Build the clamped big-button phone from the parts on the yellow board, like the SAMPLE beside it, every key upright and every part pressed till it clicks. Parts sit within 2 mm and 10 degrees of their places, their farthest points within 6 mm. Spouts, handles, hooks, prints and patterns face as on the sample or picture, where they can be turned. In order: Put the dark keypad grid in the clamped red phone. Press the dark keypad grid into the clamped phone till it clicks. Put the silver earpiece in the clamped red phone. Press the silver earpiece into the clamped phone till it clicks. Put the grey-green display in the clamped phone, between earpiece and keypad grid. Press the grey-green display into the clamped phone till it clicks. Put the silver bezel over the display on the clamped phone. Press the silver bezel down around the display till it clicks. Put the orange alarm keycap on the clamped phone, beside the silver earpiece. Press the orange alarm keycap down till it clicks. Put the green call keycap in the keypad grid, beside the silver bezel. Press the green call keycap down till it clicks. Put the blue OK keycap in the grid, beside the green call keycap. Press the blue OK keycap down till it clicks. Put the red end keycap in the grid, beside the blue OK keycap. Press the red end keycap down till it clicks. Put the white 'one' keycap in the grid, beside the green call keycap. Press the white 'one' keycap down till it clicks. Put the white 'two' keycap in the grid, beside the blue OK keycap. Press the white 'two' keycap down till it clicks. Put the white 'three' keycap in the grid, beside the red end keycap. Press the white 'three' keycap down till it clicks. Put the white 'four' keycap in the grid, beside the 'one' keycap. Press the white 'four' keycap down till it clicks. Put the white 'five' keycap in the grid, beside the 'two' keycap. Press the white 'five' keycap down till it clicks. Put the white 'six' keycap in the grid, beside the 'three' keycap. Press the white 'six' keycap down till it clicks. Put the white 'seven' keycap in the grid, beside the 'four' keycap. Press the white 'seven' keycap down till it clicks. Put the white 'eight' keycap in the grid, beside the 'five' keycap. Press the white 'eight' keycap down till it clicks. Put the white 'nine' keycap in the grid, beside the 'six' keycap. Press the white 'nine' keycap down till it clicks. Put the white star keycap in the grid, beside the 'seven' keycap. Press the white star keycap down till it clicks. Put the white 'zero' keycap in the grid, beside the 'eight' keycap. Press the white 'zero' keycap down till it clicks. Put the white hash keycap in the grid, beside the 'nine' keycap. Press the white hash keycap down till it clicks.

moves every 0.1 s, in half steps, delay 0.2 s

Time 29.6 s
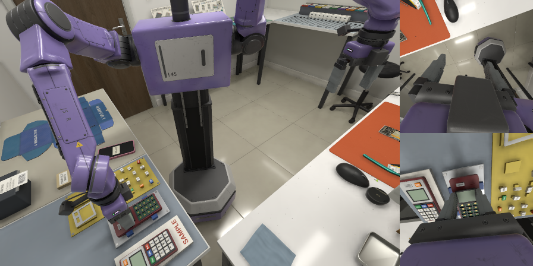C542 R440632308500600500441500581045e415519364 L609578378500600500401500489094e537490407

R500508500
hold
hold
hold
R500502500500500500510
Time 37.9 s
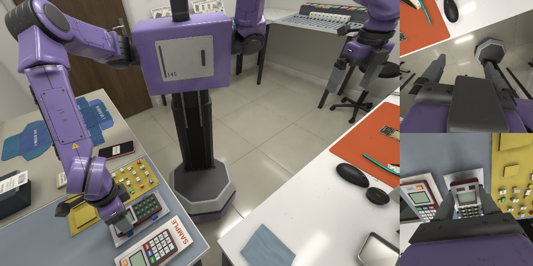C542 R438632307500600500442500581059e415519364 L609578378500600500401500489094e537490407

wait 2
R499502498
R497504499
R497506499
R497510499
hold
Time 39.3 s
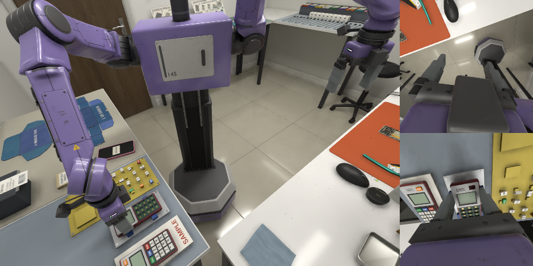C542 R438633307500600499441500581059e415520364 L609578378500600500401500489094e537491407

hold
hold
R500494500
R500492500
R500490500
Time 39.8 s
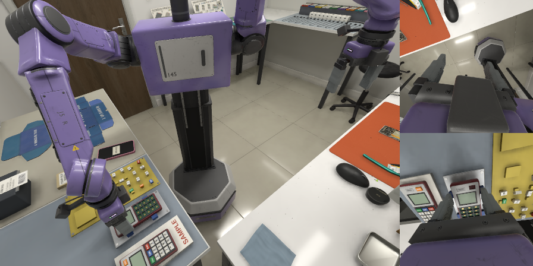C542 R438633307500600500442500581065e414520363 L609578378500600500401500489094e537490407

hold
hold
hold
R500498500500500500475
hold
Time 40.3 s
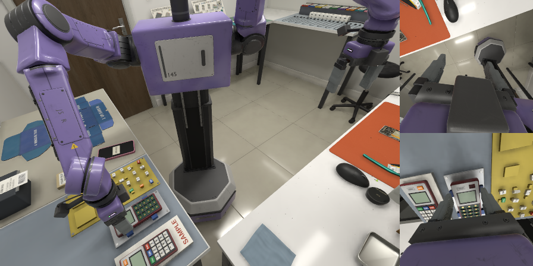C542 R438631307500600500441500581065e414519364 L609578378500600500401500489094e537490407

hold
hold
R500502500
R500512500
R500524500
R500536500
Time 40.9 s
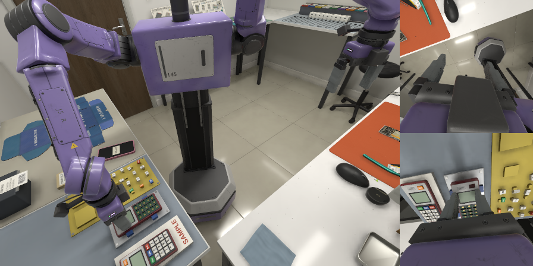C542 R438631307500600500441500581040e414520364 L609578378500600500401500489094e537490407

R500542500
R500542500
R498544501
R498544501502500499500
hold
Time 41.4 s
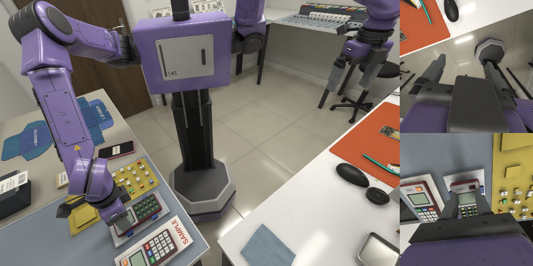C542 R438633307500600499442500581040e415522363 L609578379500600499401500489094e537490407

hold
hold
R498512501
R500484504502500499475
R502472521
R506466544e499450530
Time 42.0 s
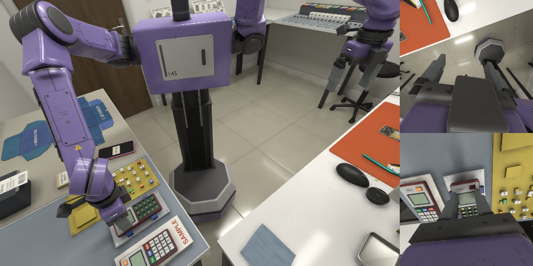C542 R438633307499600500442500581040e415521363 L609579378500600500401500489094e537491407

R511470581e501440538
R517484612e507438541
R519494624e509438545
R517504621502502499500e514446542
R511516599e519464529
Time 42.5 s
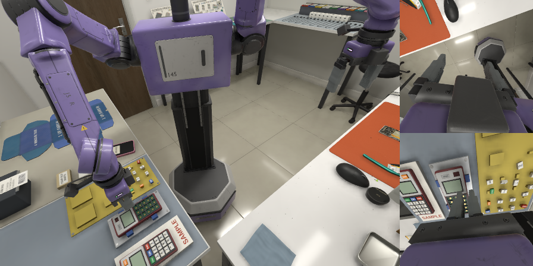C542 R441628322500600499442500581015e415510370 L609578378500600500401500489094e537491407

R508528576
R506530548
R504528527
hold
hold
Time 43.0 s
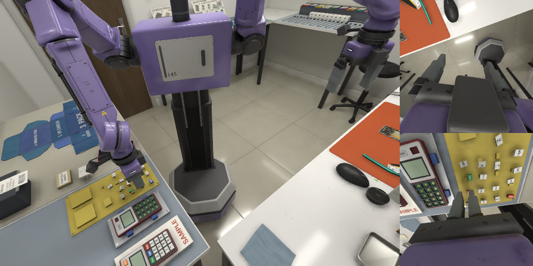C542 R442633337500600500442500582015e419506373 L609578378500600500401500489094e537491407

R500504500
hold
hold
R500500500
R500504500
R500514500
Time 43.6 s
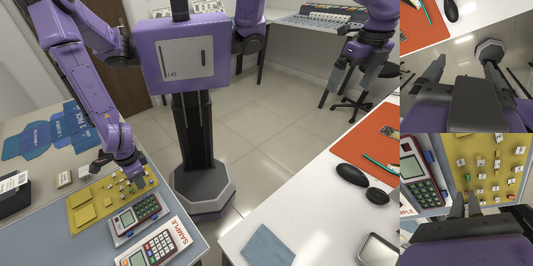C542 R442634338500600500442500582015e419506373 L609578378500600500401500489094e537491407

R500518500
R500516500
R500510500
hold
hold
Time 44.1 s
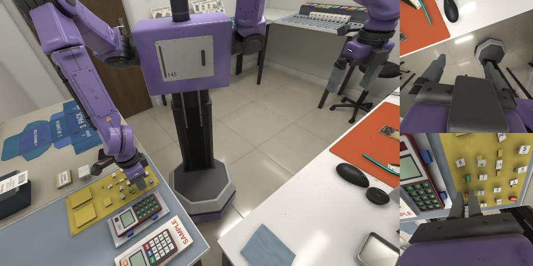C542 R442636338500600500442500582015e420508371 L609578378500600500401500489094e537491407

hold
R498502501500500500492
hold
hold
hold
hold
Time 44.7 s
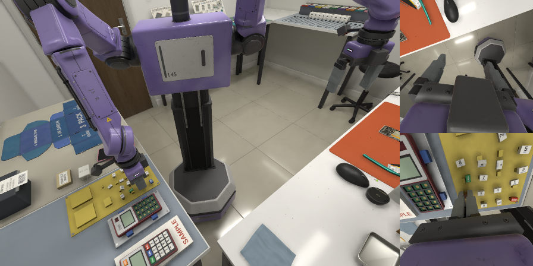C542 R442637338500600500442500582008e420508371 L609578378500600500401500489094e537491407

hold
R500486500
R499472498500498500500
R497458490500486500500
R493456481500472500500
R489460468500448500500
R484470454500430500500
R480482441500412500500e449524487
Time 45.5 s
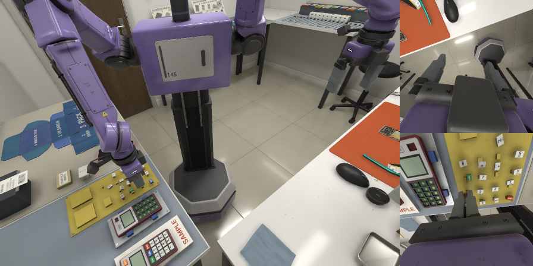C542 R442631336500600500435500576008e415505374 L609578378500600500401500489094e537491407

R476492434500402500500e451534482
R477498431500396500500e455542477
R474500430500396500500e458544478
R476500429500394500500
R474500430498396501500
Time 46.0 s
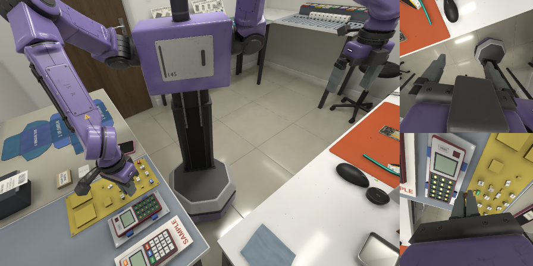C542 R438628324500600500403500524008e405512371 L609578378500600500401500489094e537491407

R477500435500402500500
R479502444500412500500
R483506457500430500500
R489512468497450499500
R494518478497468499500
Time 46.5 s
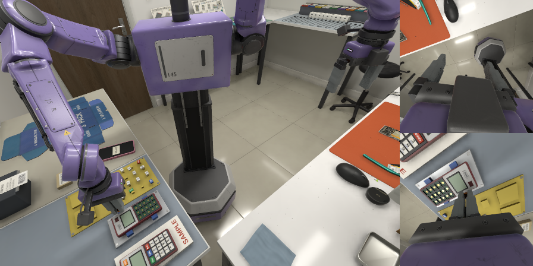C542 R433628311500600501409500458008e400521367 L609578378500600500401500489094e537491407

R496520488
R498514496500492500500
hold
R500502500
hold
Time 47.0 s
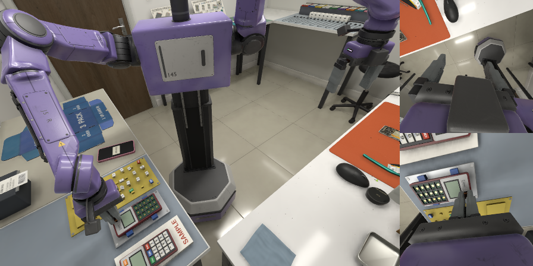C542 R432631308500600500419500442008e399524365 L609578378500600500401500489094e537491407

hold
R500504500
R500506500
R500510500
R500512500
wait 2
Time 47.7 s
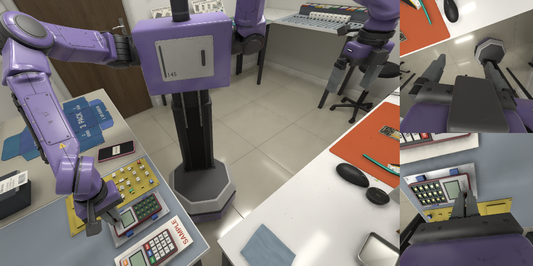C542 R432632307500600500419500442008e399525365 L609578378500600500401500489094e537491407

hold
hold
R499500498
hold
hold
hold
R500500500
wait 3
R500500500500500500506
hold
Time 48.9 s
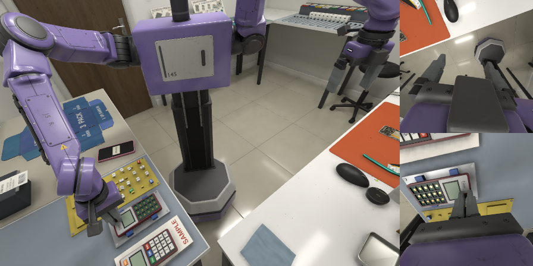C542 R432633308500600500419500442008e399525365 L609578378500600500401500489094e537491407

hold
hold
R500498500
R500492500
R503488501
R510488506
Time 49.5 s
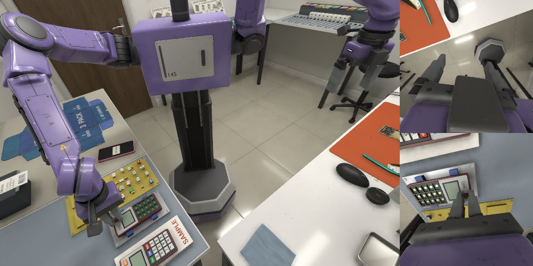C542 R432632308500600500419500442014e399525365 L609578378500600500401500489094e537491407

R515494513
R515508513
R511522508
R504538503
R500546500
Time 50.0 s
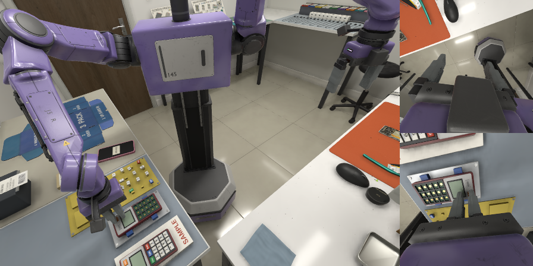C542 R434632309500600500419500442014e400524365 L609578378500600500401500489094e537491407

R500548500
hold
hold
hold
hold
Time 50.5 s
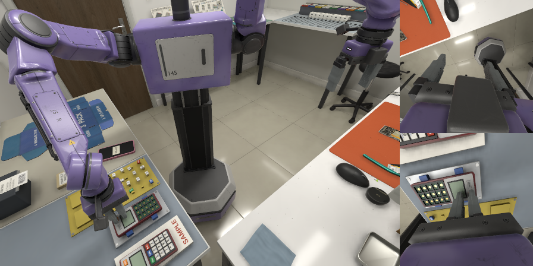C542 R434632309499600498419498442015e401525364 L609578379500600499401500489094e537490407

R500540500
R500512500
R499484503505500497506
R498474519509500500500
R494468537511502504500
R495474572514502506500e501462520
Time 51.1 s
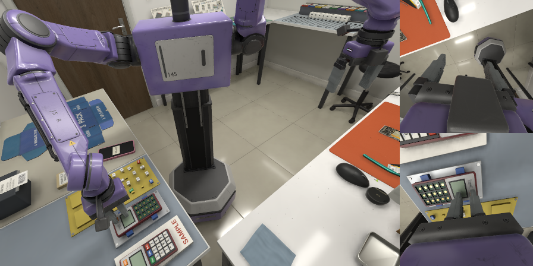C542 R434631310499600500419499442021e400524365 L609579378500600500401500489094e537491407

R493486599516504510500
R492496611517504512500
R493502608517504512500
R492516589519504511500
R495526567517502512500
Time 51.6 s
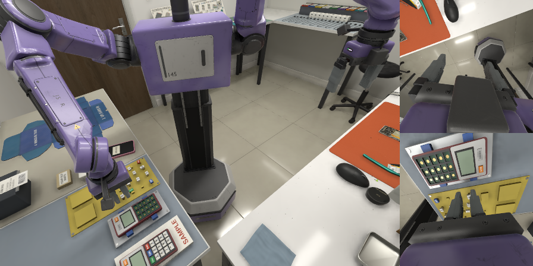C542 R433628327493599510417500444021e400516370 L609578378500600500401500489094e537491407

R496532542
R499528525507500505500
R498518510
hold
hold
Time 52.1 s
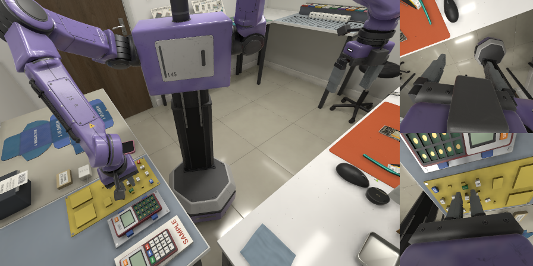C542 R432633336488598518417500444021e402517368 L609578378500600500401500489094e537491407

hold
hold
hold
R500510500
R500518500
R501522502
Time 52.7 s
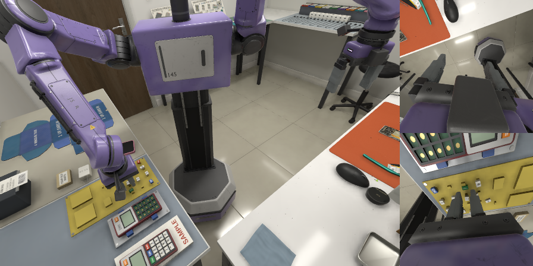C542 R432634336488598518417500444021e402517368 L609578378500600500401500489094e537491407

R500522500
R500516500
R500512500
hold
hold
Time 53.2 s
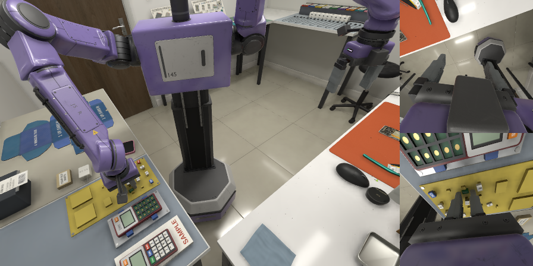C542 R432638336488598518417500444021e402520366 L609578378500600500401500489094e537491407

hold
R500500500500500500489
hold
hold
hold
hold
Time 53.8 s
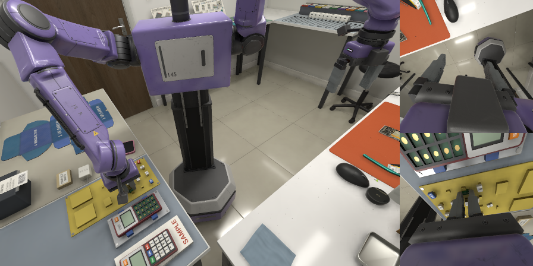C542 R432638336488598518417500444014e402520366 L609578378500600500401500489094e537491407

hold
R501478502
R502458499500502500500e497472517
R505444493500514500500e497468521
R511448486500528500500
R520460472500550500500
R529472459500568500500
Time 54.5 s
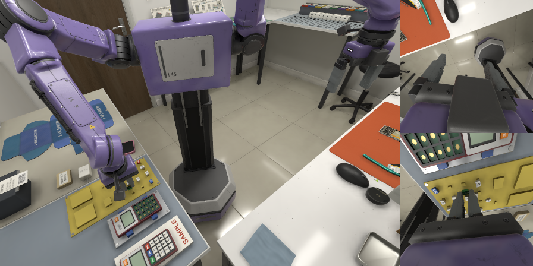C542 R433631336489598519414500449014e402516369 L609578378500600500401500489094e537491407

R537486448502586499500
R541494444500596500500
R542498441500600500500e521522479
R542500441499602498500e522518482
R544500440499602498500e523518484
